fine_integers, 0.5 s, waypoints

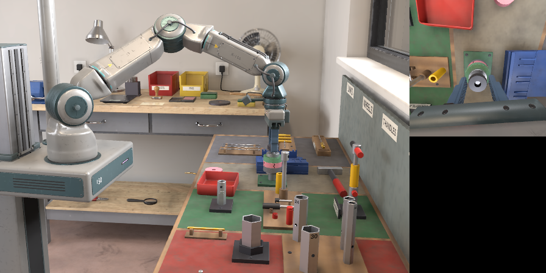R 638 192 119, 0 0 -100, -21 98 0, 43. Base. Camera 755 -1314 522, -21 95 -24, 98 22 0
63845,19246,11914,3324,-31202,56,4315,0,0,0

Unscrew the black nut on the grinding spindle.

63862,19257,11966,3830,-31146,55,0,4,0,1
